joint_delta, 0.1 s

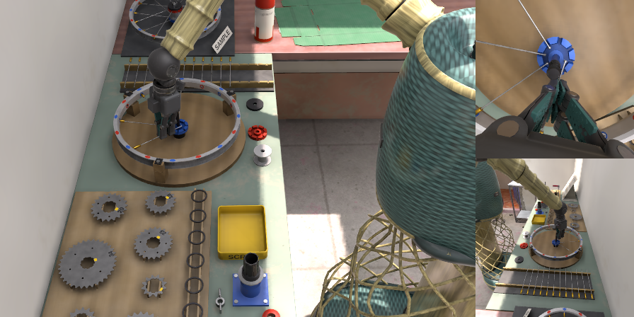R joints 120 23 33 98 -59 -42 -3, 785 -138 74, 6 7 -100, -78 63 0, 1. Torso joints 786. Base. Camera 375 949 1130, 12 -69 -72, -98 -18 0

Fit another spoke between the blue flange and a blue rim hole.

R499500500498501499499499 B500500500
